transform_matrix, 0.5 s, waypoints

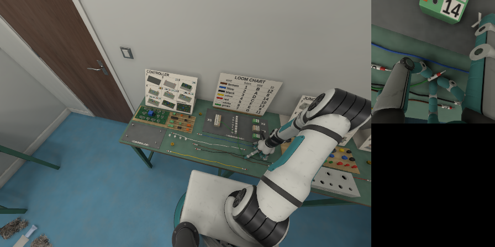R 487 -211 849, 2 -2 -100, -58 -81 0, 18, tips 0 -17 133, 113 -37 129, 10 14 132, -10 14 132, -112 -36 130. Base. Camera 11 203 1761, 53 14 -83, 25 -97 0
matrix: 0.811 -0.585 0.024 0.487 -0.585 -0.811 -0.018 -0.211 0.029 0.000 -1.000 0.849; gripper: 0.018; thumb: 0.000 -0.017 0.133; index: 0.113 -0.037 0.129; middle: 0.010 0.014 0.132; ring: -0.010 0.014 0.132; little: -0.112 -0.036 0.130
base: 0.000 0.000 0.000

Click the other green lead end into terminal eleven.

matrix: 0.811 -0.585 0.024 0.487 -0.585 -0.811 -0.020 -0.211 0.031 0.002 -1.000 0.849; gripper: 0.001; thumb: 0.000 -0.007 0.132; middle: 0.005 0.007 0.132; ring: -0.005 0.007 0.132; little: -0.114 -0.037 0.129
